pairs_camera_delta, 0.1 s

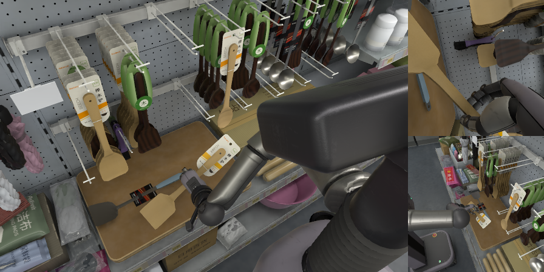R -39 141 974, 8 3 100, -65 -75 8, 17, tips 13 25 105, 20 54 105, 5 55 105, -8 36 47. Camera 1014, 2 -65 -76

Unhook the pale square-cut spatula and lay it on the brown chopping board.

position x=-9 y=+23 z=+22 rotation rx=-11.5 ry=-0.3 rz=+4.1 grip=-15 thumb thumb_x=-1 thumb_y=+9 thumb_z=-3 index index_x=+0 index_y=-3 index_z=-1 middle middle_x=+0 middle_y=-6 middle_z=-2 ring ring_x=+0 ring_y=+0 ring_z=+0
